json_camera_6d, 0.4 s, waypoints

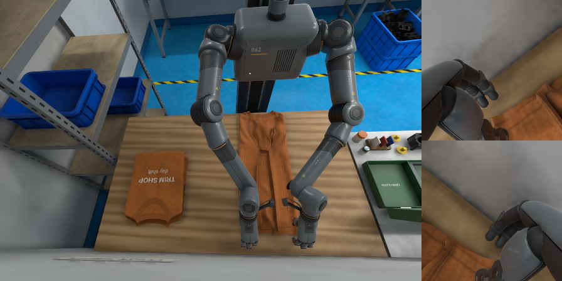R 167 393 818, 7 42 91, -1 91 -42, 42, tips 16 17 123, 26 76 125, 6 76 124, -15 76 121. L 358 384 802, 8 42 91, 2 -91 42, 42, tips 17 -17 123, 26 -76 124, 6 -76 124, -15 -76 121. Base. Camera 957, -8 -48 -87
{"right": {"position": [0.167, 0.393, 0.818], "rotation": [0.997, -0.022, -0.069, -0.009, 0.909, -0.416], "gripper": 0.042, "thumb": [0.016, 0.017, 0.123], "index": [0.026, 0.076, 0.125], "middle": [0.006, 0.076, 0.124], "ring": [-0.015, 0.076, 0.121]}, "left": {"position": [0.358, 0.384, 0.802], "rotation": [-0.997, 0.013, 0.080, 0.022, -0.908, 0.418], "gripper": 0.042, "thumb": [0.017, -0.017, 0.123], "index": [0.026, -0.076, 0.124], "middle": [0.006, -0.076, 0.124], "ring": [-0.015, -0.076, 0.121]}, "base": [0.000, 0.000, 0.000]}

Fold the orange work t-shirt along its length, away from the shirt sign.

{"right": {"position": [0.163, 0.393, 0.832], "rotation": [0.997, -0.022, -0.069, -0.009, 0.909, -0.416], "gripper": 0.047, "thumb": [0.016, 0.015, 0.123], "index": [0.026, 0.078, 0.125], "middle": [0.006, 0.078, 0.124], "ring": [-0.015, 0.078, 0.121]}, "left": {"position": [0.363, 0.383, 0.817], "rotation": [-0.997, 0.013, 0.079, 0.022, -0.908, 0.417], "gripper": 0.047, "thumb": [0.017, -0.015, 0.123], "index": [0.026, -0.078, 0.124], "middle": [0.006, -0.078, 0.124], "ring": [-0.015, -0.079, 0.121]}, "base": [0.000, 0.000, 0.000]}
